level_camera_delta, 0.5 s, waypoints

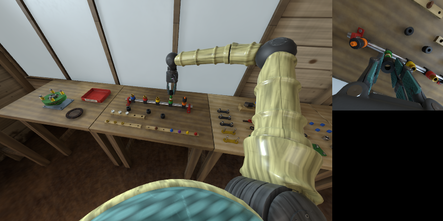R 40 498 747, -1 100 0, -100 -1 1, 30. Head -22 43. Camera 666, 0 69 73, 100 0 0

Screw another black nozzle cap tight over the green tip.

R499532500501500500492
